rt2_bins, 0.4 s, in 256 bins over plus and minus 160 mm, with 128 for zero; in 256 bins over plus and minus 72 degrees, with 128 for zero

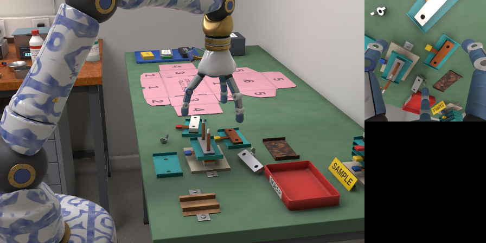R 492 234 942, -1 -1 -100, 100 4 -1, 137, tips 0 -77 147, 66 38 147, -66 38 147. Base. Camera 253 -830 1362, 13 91 -38, 99 -15 -2

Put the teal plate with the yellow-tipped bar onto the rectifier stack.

0 134 132 100 128 128 128 8 128 128 128 128 128 128 128 128 128 128 128 128
